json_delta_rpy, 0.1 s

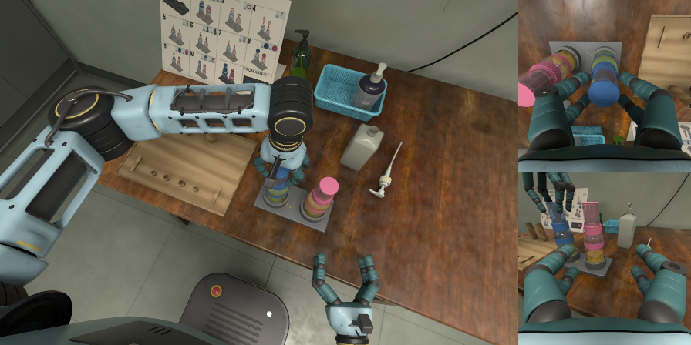R 325 -193 131, 94 33 -7, 33 -94 0, 82, tips 19 -49 131, 19 49 131, -19 49 131, -19 -49 131. L 456 -1 188, 1 -1 -100, 1 100 -1, 40, tips 19 28 130, 19 -28 131, -19 -28 131, -19 27 131. Base. Camera 211 -41 711, 39 14 -91, 36 -93 1

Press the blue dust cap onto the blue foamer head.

{"left": {"position": {"x": 0.4, "y": 1.6, "z": 12.1}, "grip": 0.37, "index": {"index_x": 0.0, "index_y": -1.5, "index_z": -0.5}, "middle": {"middle_x": 0.0, "middle_y": -1.4, "middle_z": 0.0}}}
